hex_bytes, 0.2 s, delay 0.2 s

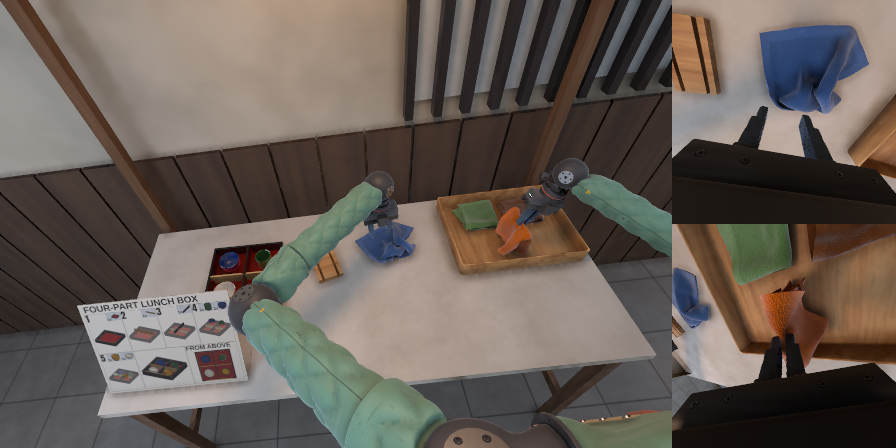R 516 935 799, -40 92 -2, 92 40 6, 7. L 51 936 794, 0 100 -1, 98 0 20, 45. Base. Camera 1878, -8 74 67, 99 10 0

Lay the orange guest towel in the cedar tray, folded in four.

800800800800800800FFF7FD8067FE7FA7EE7F196F800800800
